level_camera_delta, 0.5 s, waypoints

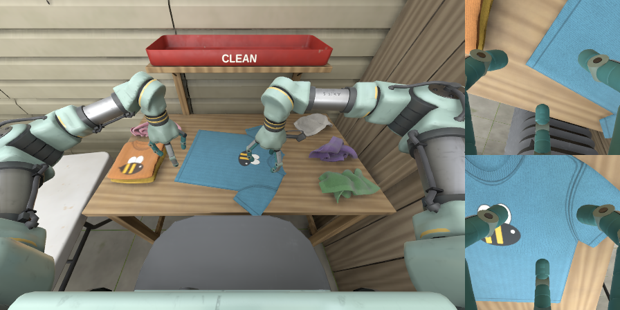R 120 429 361, 0 100 0, -58 0 -81, 78, tips 0 -47 146, 41 24 147, -41 24 147. L -220 427 386, 0 100 0, 59 0 81, 80, tips 0 49 147, 41 -24 147, -41 -24 146. Base. Head 0 48. Camera 540, 0 75 67, 100 0 0

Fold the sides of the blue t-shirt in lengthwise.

R524521495500473500478t500510500i490494499m510494499 L517522514500473500481t500490500i491505500m509505500 B500500500
